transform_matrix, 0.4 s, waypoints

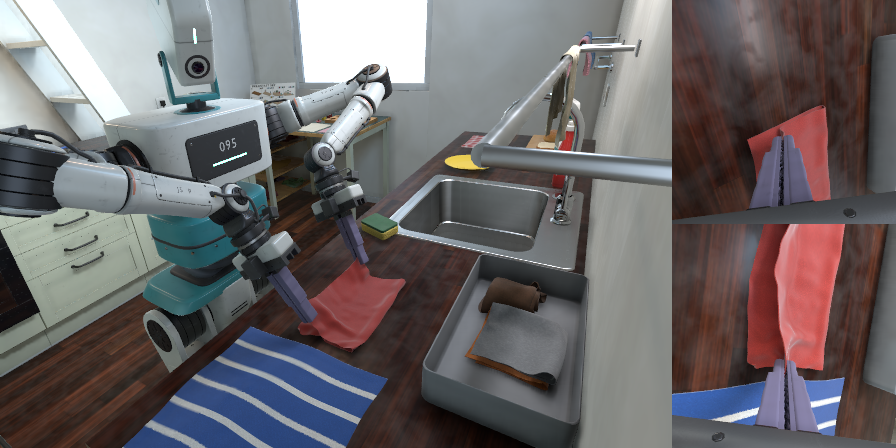R 422 -112 960, 49 15 -86, 87 3 50, 2. L 409 113 959, 50 -15 -85, 87 3 50, 2. Base. Camera 823 -566 1444, -52 73 -44, 83 55 -6
right matrix: -0.101 0.867 0.489 0.422 0.989 0.033 0.146 -0.112 0.111 0.498 -0.860 0.960; gripper: 0.002
left matrix: 0.052 0.865 0.498 0.409 0.987 0.030 -0.155 0.113 -0.149 0.500 -0.853 0.959; gripper: 0.002
base: 0.000 0.000 0.000

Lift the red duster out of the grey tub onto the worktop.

right matrix: -0.076 0.866 0.493 0.413 0.994 0.030 0.101 -0.115 0.073 0.498 -0.864 0.943; gripper: 0.000
left matrix: 0.051 0.866 0.497 0.399 0.987 0.032 -0.156 0.113 -0.150 0.499 -0.853 0.941; gripper: 0.000
